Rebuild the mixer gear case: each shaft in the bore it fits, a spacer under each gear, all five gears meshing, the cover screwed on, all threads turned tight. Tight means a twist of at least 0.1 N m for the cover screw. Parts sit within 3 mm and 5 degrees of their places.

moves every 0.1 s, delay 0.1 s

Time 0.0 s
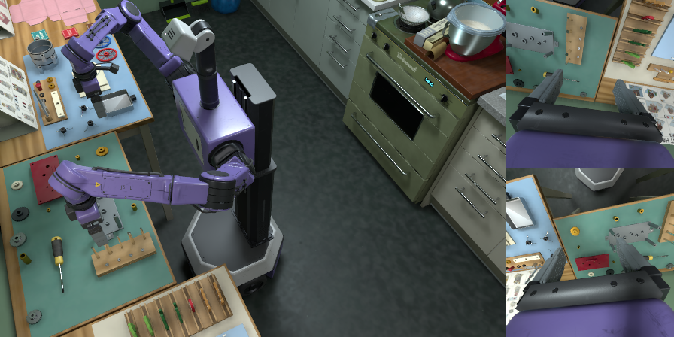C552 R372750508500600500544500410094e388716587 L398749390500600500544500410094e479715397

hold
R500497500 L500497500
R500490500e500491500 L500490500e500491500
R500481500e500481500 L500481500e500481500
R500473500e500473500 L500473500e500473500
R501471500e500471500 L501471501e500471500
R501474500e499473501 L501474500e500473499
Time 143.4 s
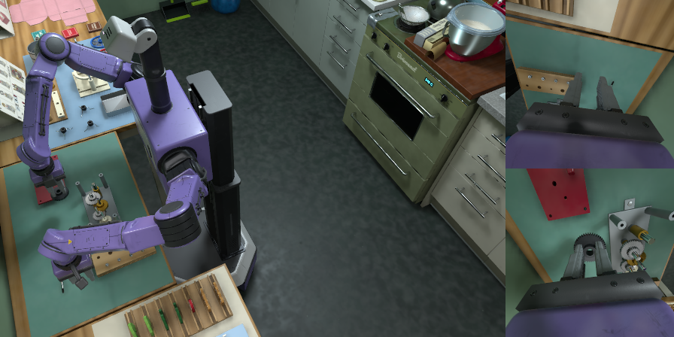C552 R338800455500600500590501544023e342708531 L380795373500600500410500456030e459712372

R563487511e519479503
R553492510
R539495507
R522498504
R510499502
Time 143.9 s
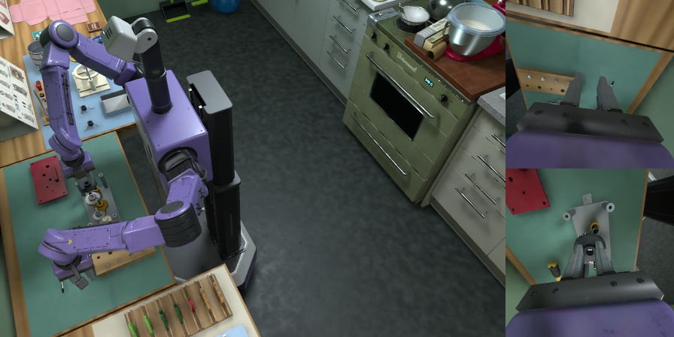C552 R362795459500600500590500544023e350699532 L380794373500600500410500456030e459712372

hold
hold
hold
R499502504
R496506509
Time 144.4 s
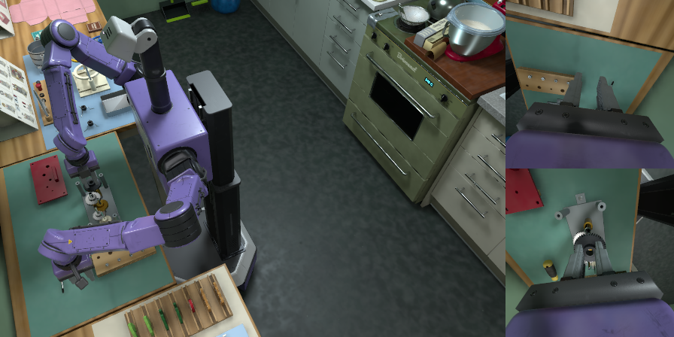C552 R364795460500600500590500544023e351699532 L380794373500600500410500456030e459712372

R494510514
R492513517
R493513514
R496512509
R499509503
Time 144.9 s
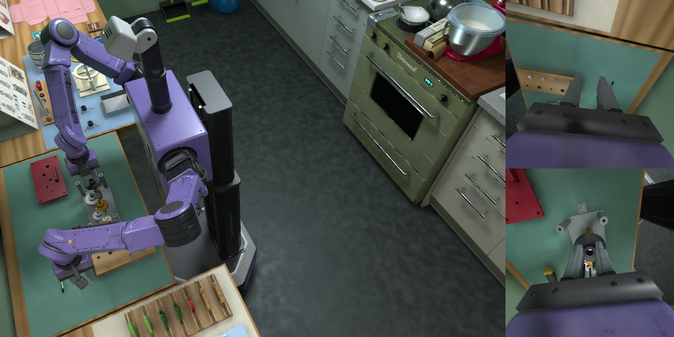C552 R361800466500600500590500544023e349700535 L380794373500600500410500456030e459712372

R500506501
R501503500
hold
hold
hold
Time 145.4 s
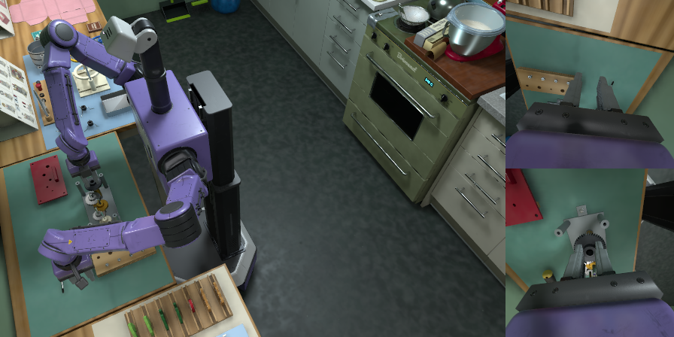C552 R361802466500600500590500544023e349700534 L380795373500600500410500456030e459712372

hold
R500506500
R500512500
R499516501
R499514500e495507494
R500511500
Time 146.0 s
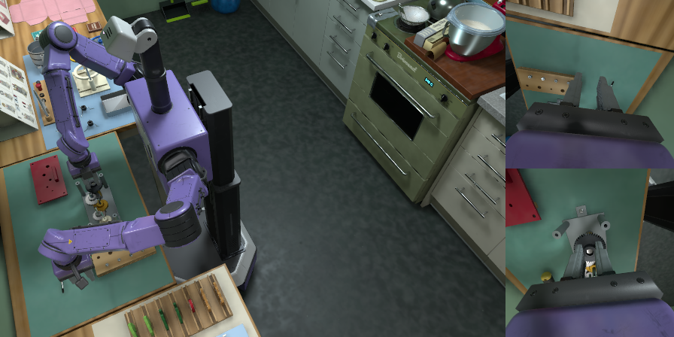C552 R361805466500600500590500544023e348701532 L380794373500600500410500456030e459712372

R500508500
R500504500
hold
hold
hold
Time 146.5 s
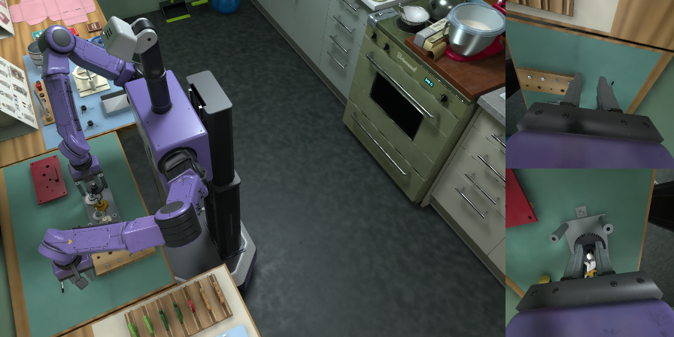C552 R361808466500600500590500544023e347703531 L380794373500600500410500456030e459712372

R500500500500500500510
hold
hold
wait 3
R500494500
R500486500
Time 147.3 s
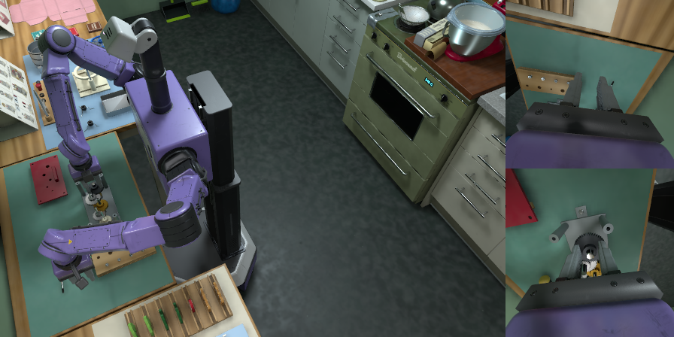C552 R361808466500600500590500544033e347703531 L380795373500600500410500456030e459712372

R500473500
R501465500
R501465501
R500473501
R500484500
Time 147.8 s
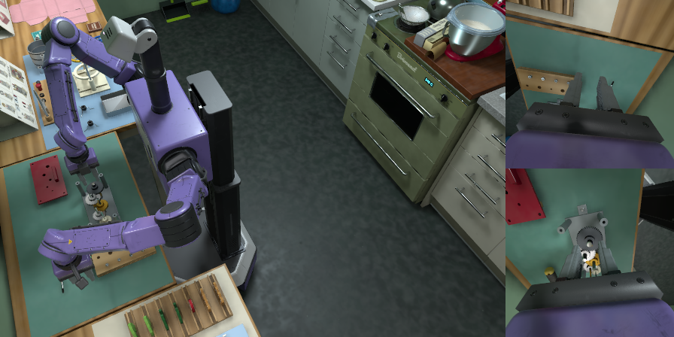C552 R361797466500600500590500544033e350699536 L380794373500600500410500456030e459712372

hold
hold
hold
hold
B499500500
B490500500
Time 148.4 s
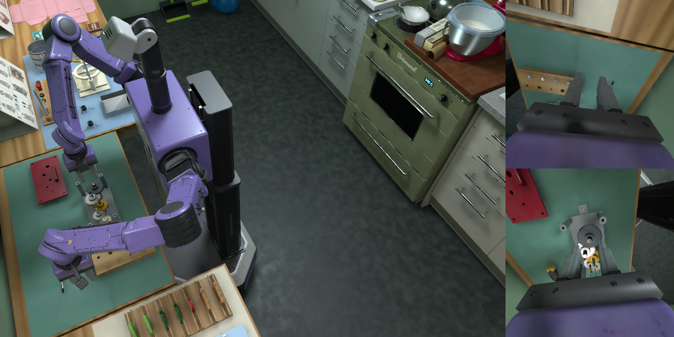C552 R361794466500600500590500544033e351698538 L380795373500600500410500456030e459712372

B475500500
B460500500
B453500500
B455500500
B466500500
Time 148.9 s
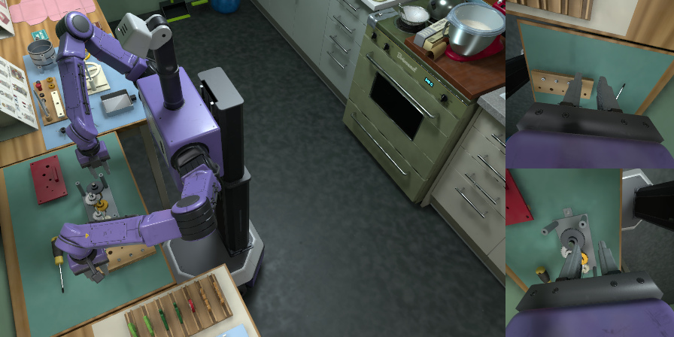C552 R374794472500600500590500544033e363698544 L392795379500600500410500456030e471712378

B484500500
hold
hold
hold
hold
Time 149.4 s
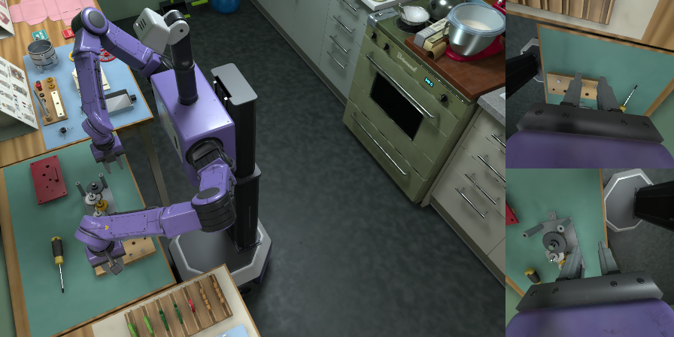C552 R381795475500600500590500544033e371698547 L399795382500600500410500456030e479712382

hold
hold
hold
hold
hold
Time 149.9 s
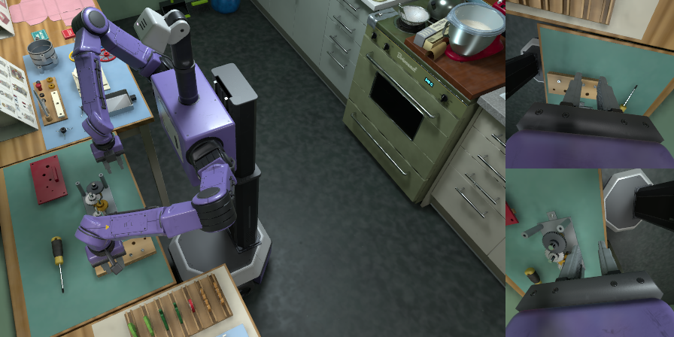C552 R381794475500600500590500544033e371698547 L400794382500600500410500456030e479712382

hold
R493501502500500500497
R482503504
R465507507
R451509510
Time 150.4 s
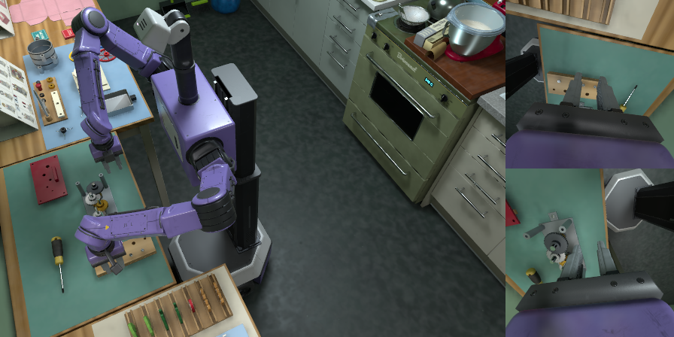C552 R379795476500600500590500544030e370698548 L400794382500600500410500456030e479712382

R441511512
R437511513e481521518
R436513513e481523516
R435514513e482524513
R435516513e483523510
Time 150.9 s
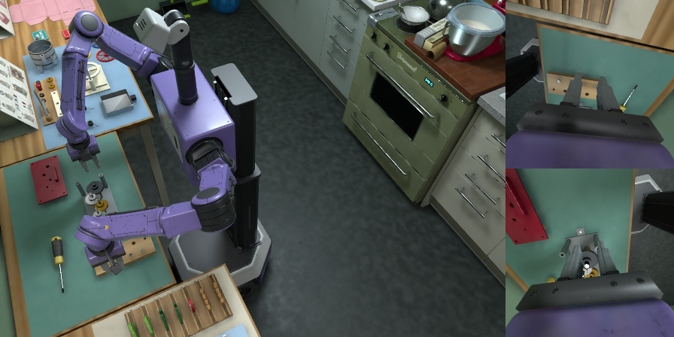C552 R357799480501600500590499544030e363706555 L400794382500600500410500456030e479712382

R436517513e484524506
R436519513e484525504
R437520513
R442521511499501501500
R450522510
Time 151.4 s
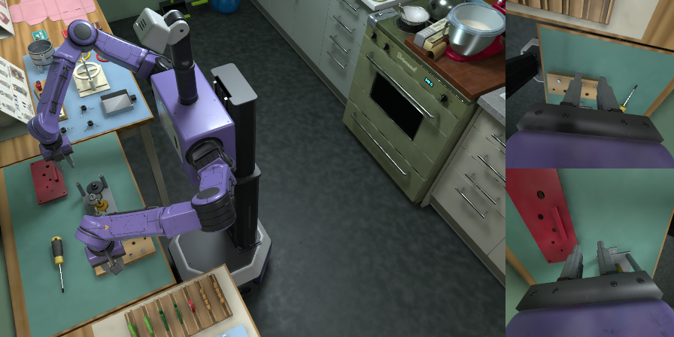C552 R327807486501600500590499544030e355718557 L400794382500600500410500456030e479712382

R466520507
R480517504500500501500
R492510501
hold
hold
